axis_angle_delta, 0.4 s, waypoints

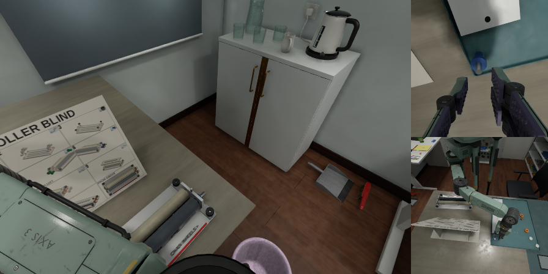R 330 708 874, 25 13 -96, -47 88 0, 30. Base. Head 2 45. Camera 238 3 1343, 71 2 -70, 3 -100 0

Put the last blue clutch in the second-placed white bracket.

position: 1.0 0.5 -3.5; rotation: 0.25 0.32 -0.91 0.3
base: 0.0 0.0 0.0
head: 0.1 0.1
